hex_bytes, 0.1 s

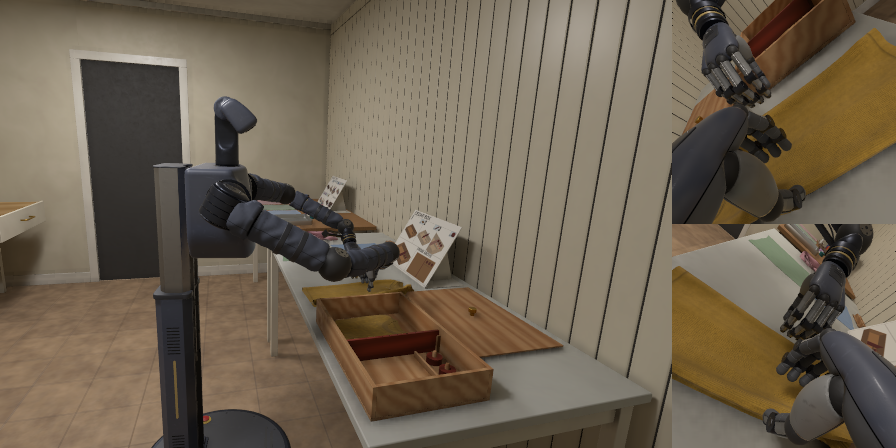R 138 531 1428, -6 98 21, -27 -22 94, 40, tips 15 19 124, 21 74 125, 4 75 125, -13 75 121, -27 77 109. L 86 547 1583, 6 98 -19, -31 19 93, 41, tips 15 -19 124, 21 -74 125, 4 -75 125, -13 -75 122, -28 -77 109. Base. Camera 605, 1 21 98, 100 -4 0

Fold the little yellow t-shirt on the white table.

8017F488680080080094F80080080080080080080080080080080080080080080080C80885880080080093B800800800800800800800800800800800800800800800800800800
